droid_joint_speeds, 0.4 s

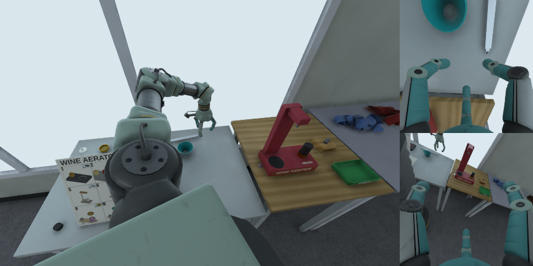R joints 10 63 32 125 -89 97 -139, 361 -294 438, 39 82 -42, 89 -46 -5, 142, tips 0 -82 147, 71 41 147, -71 41 147. L joints 79 80 -108 71 -102 74 74, 371 645 84, -1 0 -100, -26 97 0, 71, tips 0 43 146, 38 -22 147, -38 -22 147. Torso joints 448. Base. Head 63 44. Camera 61 74 687, 32 64 -70, 89 -45 0

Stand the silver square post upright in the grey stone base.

[0.00, 0.00, 0.00, 0.00, 0.00, 0.00, 0.00, 0.00, 0.000, 0.000, 0.000, 0.000, 0.000, 0.000, 0.000, 0.000, 0.000, -0.37, 0.09, -0.02, -0.34, 0.51, -0.37, -1.14, 0.50, 0.000, 0.000, 0.000, 0.000, 0.000, 0.000, 0.000, 0.000, 0.000, 0.000, 0.000, 0.000, 0.000, 0.00, 0.00]
